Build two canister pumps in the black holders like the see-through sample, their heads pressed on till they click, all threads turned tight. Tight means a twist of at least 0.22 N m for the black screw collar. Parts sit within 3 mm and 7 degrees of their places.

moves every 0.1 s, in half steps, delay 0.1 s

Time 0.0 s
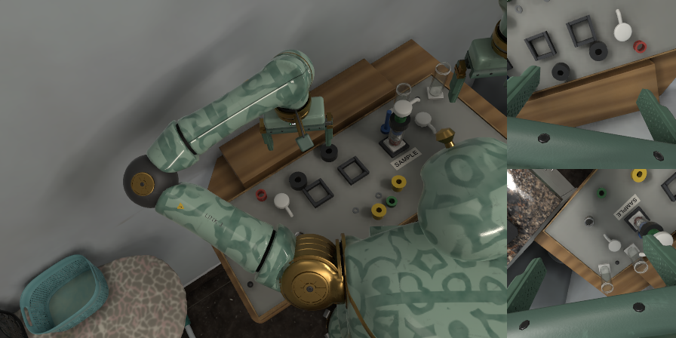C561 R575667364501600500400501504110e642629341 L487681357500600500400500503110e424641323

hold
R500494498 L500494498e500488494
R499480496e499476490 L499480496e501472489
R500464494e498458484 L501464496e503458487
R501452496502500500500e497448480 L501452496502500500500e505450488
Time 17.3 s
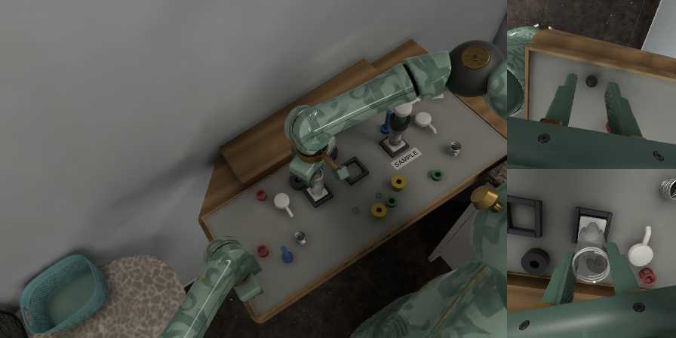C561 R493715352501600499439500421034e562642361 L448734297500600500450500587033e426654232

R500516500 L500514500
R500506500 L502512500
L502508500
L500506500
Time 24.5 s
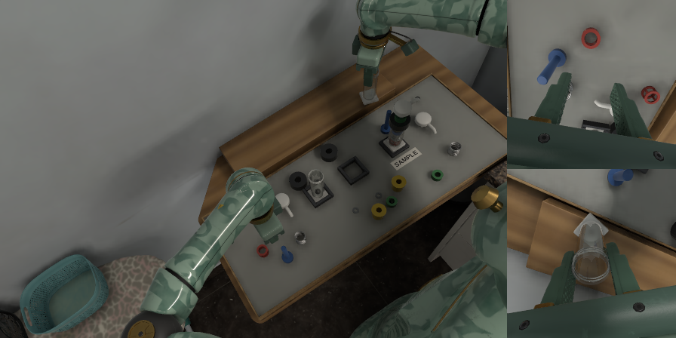C561 R528706410502600499464499407034e590643374 L460719320500600500450500587045e428649256

R454498406500480502500e496482499 L474564471
R472498398500482502500 L491552488
R483498393498482500500 L499528496
R485498392498482500500
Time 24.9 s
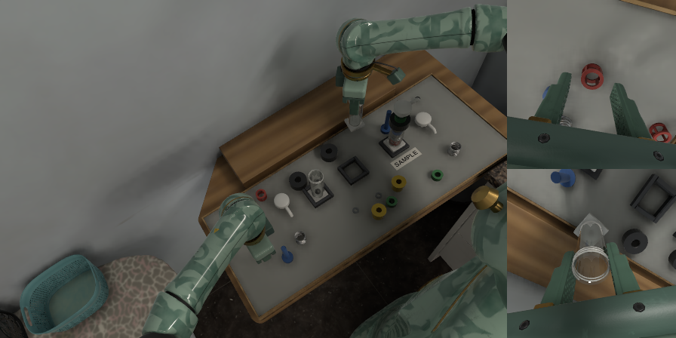C561 R520706391501600500476500403034e590640374 L457730316500600499450501587045e428654253

R485502392498482500500 L500500500
R489508398498484499500
R494520425498488499500
R496528458498494500500
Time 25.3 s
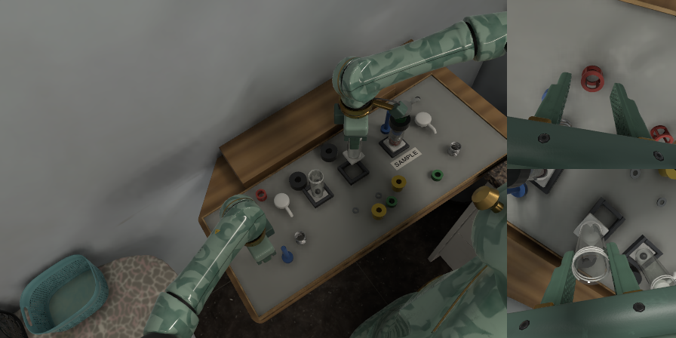C561 R517708367502600499490500401034e588639373 L457730316500600499450501587045e428655253

R499520482
R501506496
hold
hold
hold
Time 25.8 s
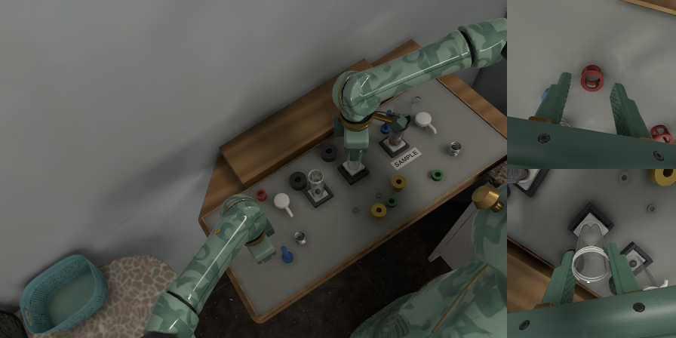C561 R517711365501600498490499400034e587640373 L457730316500600499450501587045e428655253

hold
R502498500
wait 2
R500512500502498500500 L502506500
R500524500 L502512501
R500522500 L500514502
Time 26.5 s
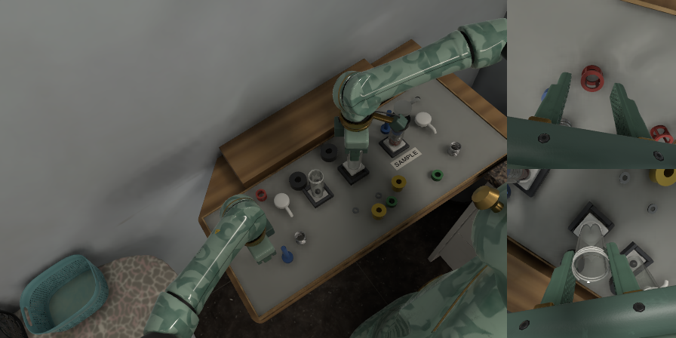C561 R517713365501600499491499400034e587642373 L457731316500600499450501587045e428656253

R500516500 L500514502
R500518500 L502514500
R502520500 L502512500
R502516500 L500510500
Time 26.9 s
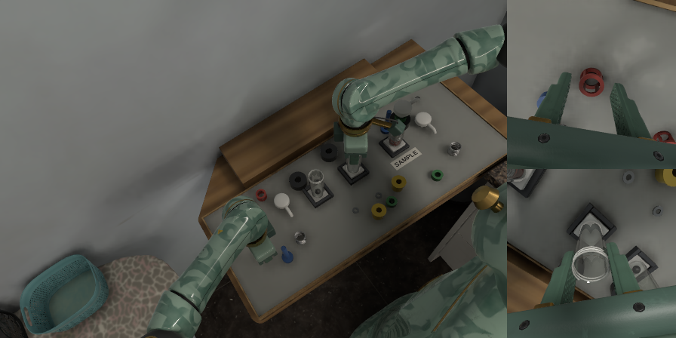C561 R517717365501600499491499400034e586644373 L457734317500600499450501587045e428657254

R500508500 L500508500
hold
L500502500
L500502500
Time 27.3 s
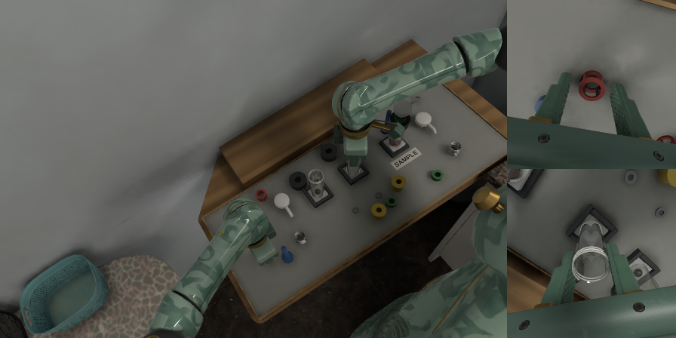C561 R517718365501600499491499400034e586645373 L457736317500600499450501587045e429658254

R502504500500500500513 L500500500500500500477
L500500500
R500502500
hold
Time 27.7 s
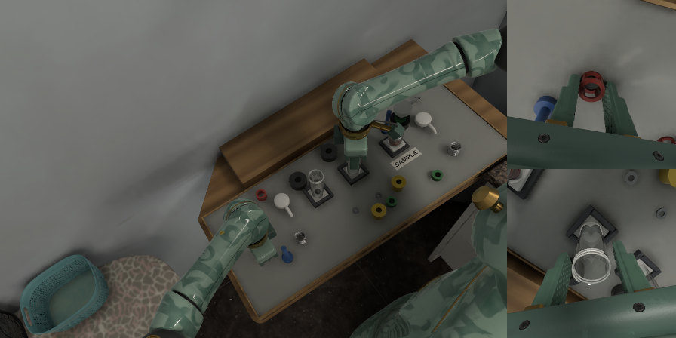C561 R517719365502600499491499400047e586646373 L457736317500600499450501587027e429658254

R500484498 L502484501
R500458498 L508460506e498476507
R502444501 L521440517e499462519
R506446509 L540432535
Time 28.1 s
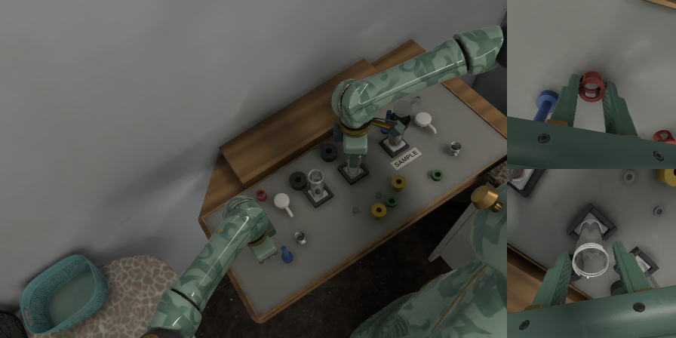C561 R517713365501600499491500400047e587641373 L458731318500600500450500587027e428654256

R516460529500500500486 L552434551
R529482557500502500500 L560440559
R540498577 L565446562
R546508585500502500500 L565450562
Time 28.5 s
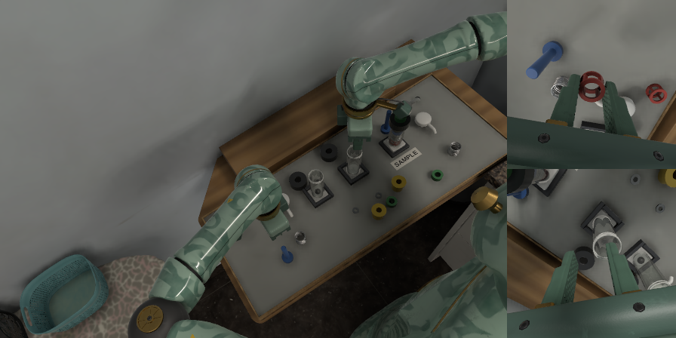C561 R521707374501600499491500400033e593639375 L470717329500600499450501587027e433646271

R551514586500504500500 L565452562
R554516583 L565452562
R561516578500502500500 L565456562
R569516571500504500500 L563462561
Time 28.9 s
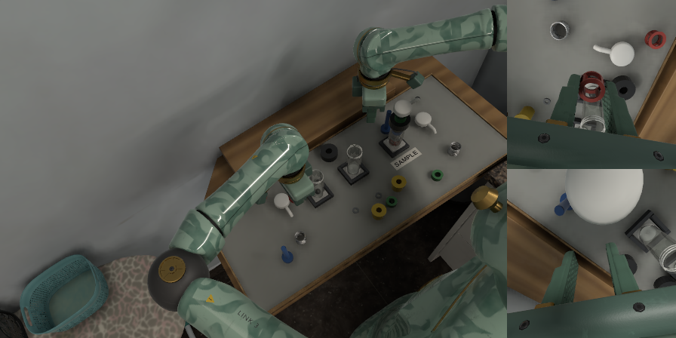C561 R532710393501600499489499401033e603644376 L484706343500600499450501587027e444640287

R578514563502504500500 L552478549
R584514553502504500500 L532502529
R584518547 L516514513
R583528543500502500500e554510495
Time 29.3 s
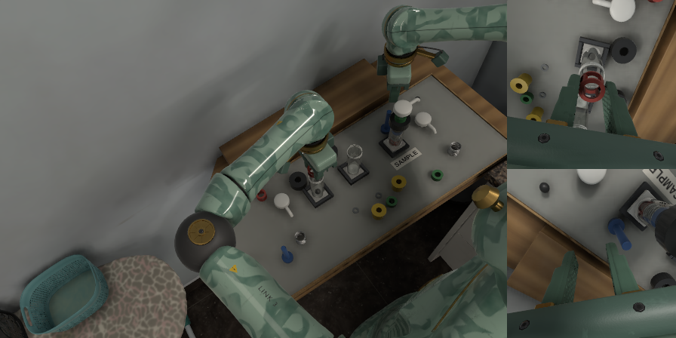C561 R547713405501600499486499401033e612646376 L494703352500600499450501587027e451639294

R574544539500504500500
R559564530
R539570517
R517560508502502500500
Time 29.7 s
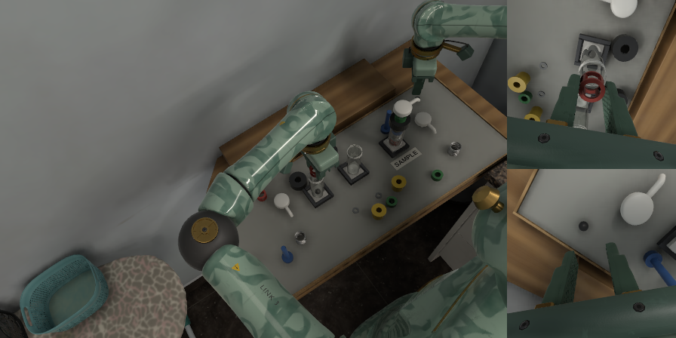C561 R565725414501600498484498401033e622653375 L494704352500600499450501587027e451640295

R505538503
R500516500
hold
hold
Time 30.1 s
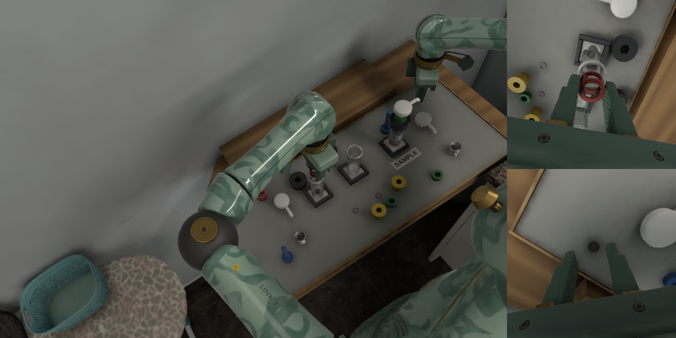C561 R566732415501600499483499401033e621655375 L494704352500600499450501587027e451640295

hold
hold
R501508496 L500506498
R500518494 L500516498502500500500
R499522494 L500522500
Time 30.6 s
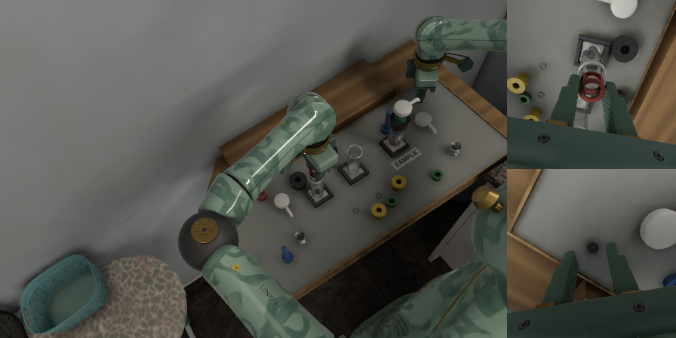C561 R566734415501600499483499401033e621656375 L494705352500600499450501587027e451640295

R498522499 L500522500
R500516500 L500514500
R501508498 L500506498
L501502498
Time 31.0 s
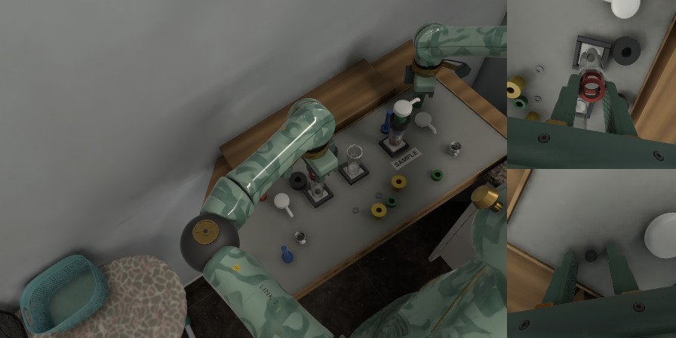C561 R565738414501600499483499401033e620658374 L494709352500600500450500587027e451643295

hold
R500498500
R500498500500500500477 L500500500500500500513
hold
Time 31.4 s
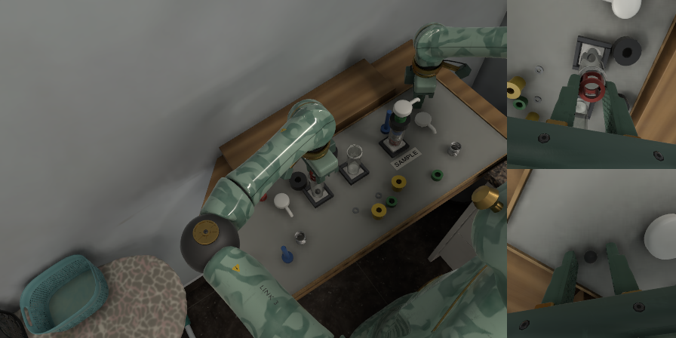C561 R565738414501600499483499401033e620658374 L494710352500600500450500587028e451643295

hold
R500500500
R498496499 L500496498
R489478497500500500496 L496484499500504500500
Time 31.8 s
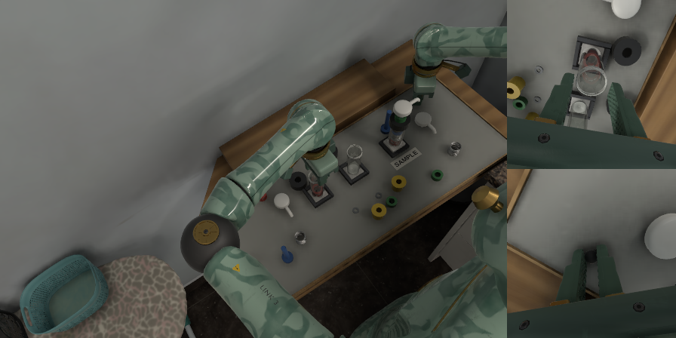C561 R565738414501600499483499401014e620658374 L494709352500600500450500587040e451643295

R474458494 L487474499500510500506
R447452487 L471486499500520500500
R421454481 L455506501500528500500
R408460478 L449520501500532500500
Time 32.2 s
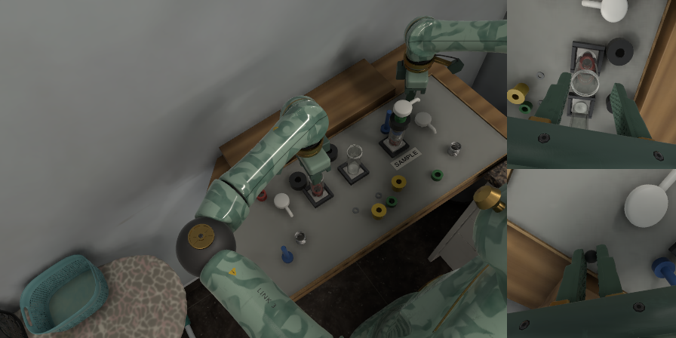C561 R554728412501600499483499401013e614654376 L488707353500600500463500593046e448644292

R405462476e424478503 L452524500498534500500
R408462472 L457524501498536500500
R415460464 L459524500500536500500
R423458449 L457524501500534500500
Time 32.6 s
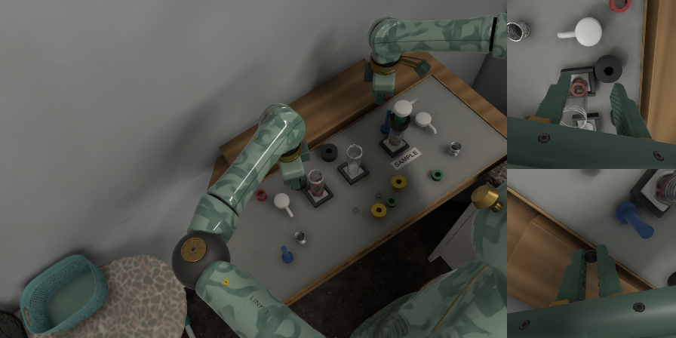C561 R536721407501600499483499401013e601651376 L479712353501600499486501599046e446648290

R432458435 L459524500500534500500
R450460424 L459524500500536502500
R462460413498500500500 L459524500500536502500
R473462408 L459524500500534500500
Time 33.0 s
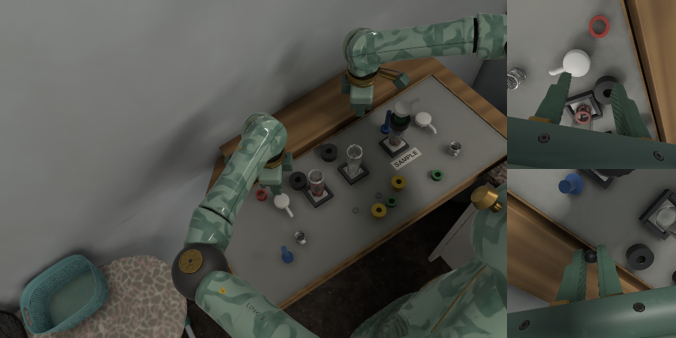C561 R522711389501600500483500401013e592644374 L468718353500600499516501599046e444655286

R478464406 L457528501500534500500
R480468406e484462494 L459532500502534500500
R484478413 L461534502502534500500
R490498436 L469536502500528502500
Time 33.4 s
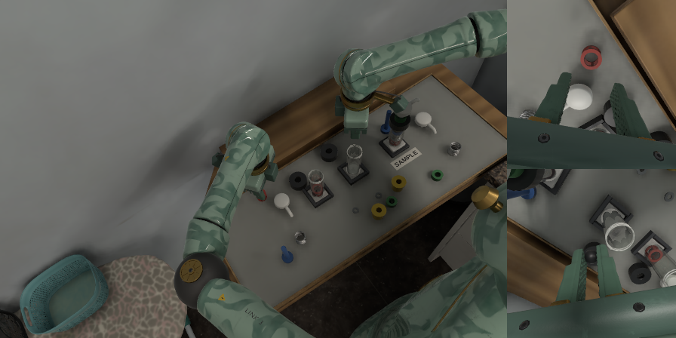C561 R518705372501600500483500401013e590638374 L460725354501600499538500592046e443660284

R496514466 L484534500500520502500
R499514486 L494520501500512500500
hold
hold
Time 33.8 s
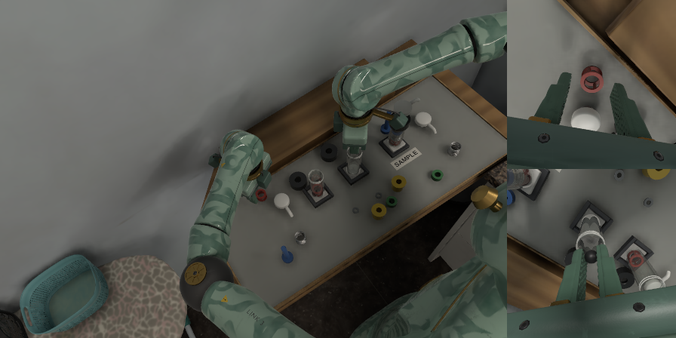C561 R517707365501600499483499401013e587637373 L457730354501600499550501586046e444664284

hold
hold
R500508502 L504510499
R500516502 L506520499
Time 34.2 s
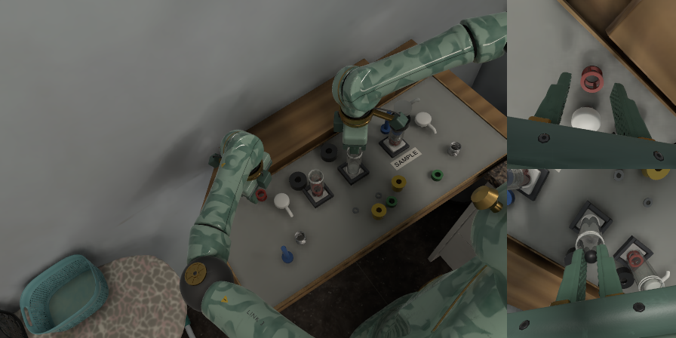C561 R517707365501600499483499401013e587637373 L457731354500600499550501587046e444664284

R500514502 L503524497
L501520498
R502502500 L500514500
R502504500 L500508500
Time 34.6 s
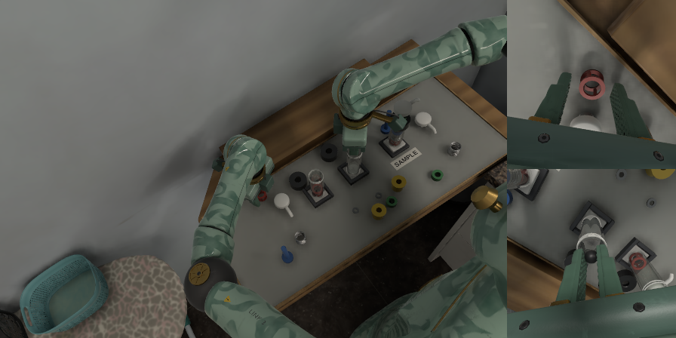C561 R517710366501600499483499401013e587639373 L457736354500600499550501587046e445667284

hold
hold
R500498498500500500514 L501498498500500500477
hold
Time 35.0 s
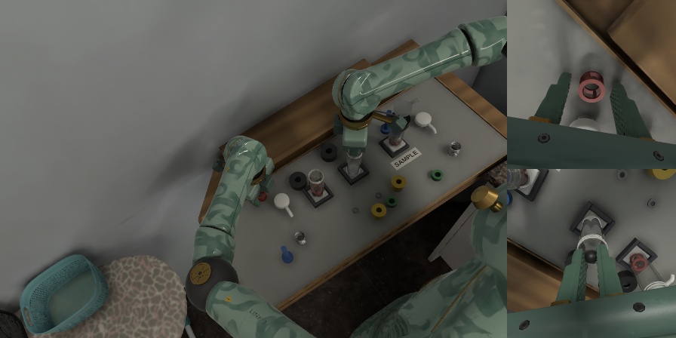C561 R517710366501600499483499401013e587639373 L457736354500600499550501587043e445668284

L500498500
hold
R502496500 L502496501
R507482496 L510478506
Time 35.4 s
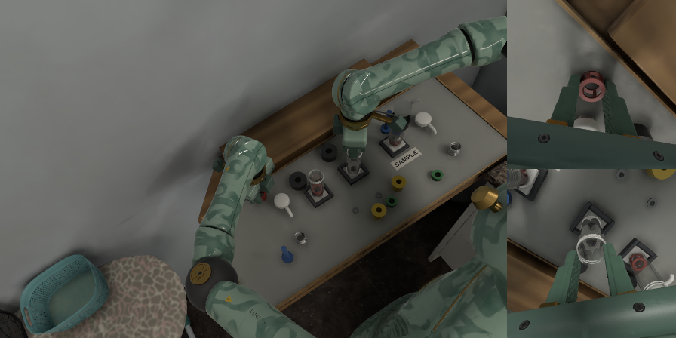C561 R517710366501600499483499401027e587639373 L457736354500600499550501587026e445667284

R517470494500500502518 L522456513
R545478489 L546446526
R574496483 L567448539
R592510481 L577452544
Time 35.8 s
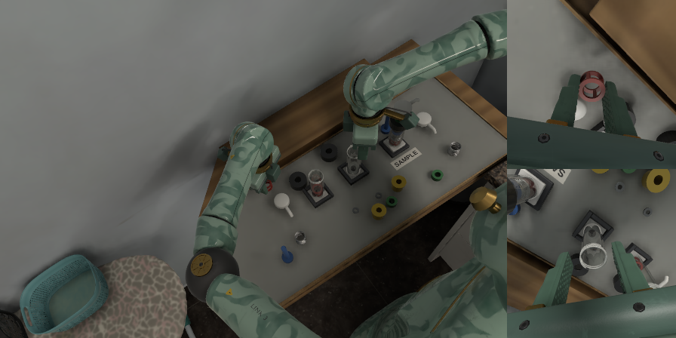C561 R524706364500600499483499401045e592636374 L464727358501600499550501587026e447664287

R598518479 L580454546
R597522486500500498500 L582454539502500500500
R600524495 L586452530
R599524508 L587454517e540466535
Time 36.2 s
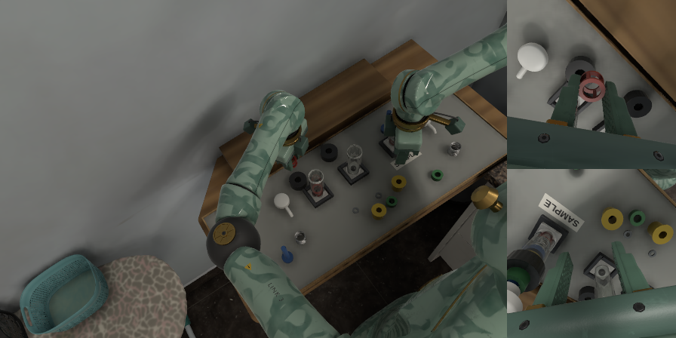C561 R545710361500600499483499401045e611637376 L482717367500600499550501587026e457658298

R598524521 L591454508
R595524534 L592454497
R590526539 L590456490
R583540537 L587462486
